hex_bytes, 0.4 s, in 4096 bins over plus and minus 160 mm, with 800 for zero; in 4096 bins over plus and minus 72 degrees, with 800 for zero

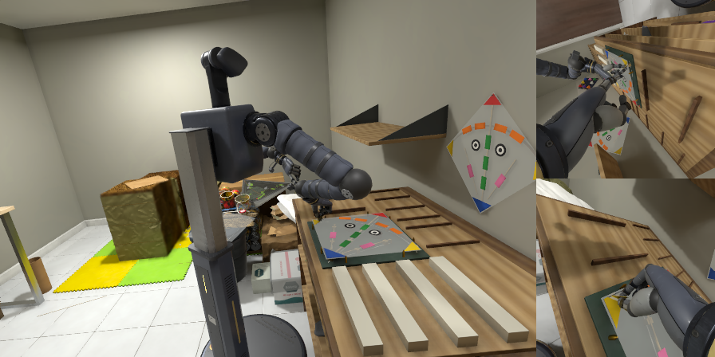R 184 534 1139, 2 99 13, 78 -10 62, 0, tips 15 39 124, 17 52 125, 7 44 72, -10 41 64, -21 40 58. L 148 402 1409, 89 45 -4, 17 -24 96, 0, tips 33 -78 95, 27 -143 97, 5 -41 64, -10 -37 61, -22 -37 55. Base. Camera 1427, -3 27 96, 99 11 0

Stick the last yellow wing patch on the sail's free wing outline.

800800800800800800FFF80B7EF8047FC83680D800800800800800800800800800800800800800800800FFF800800800800800800800800800800800800800800800800800800
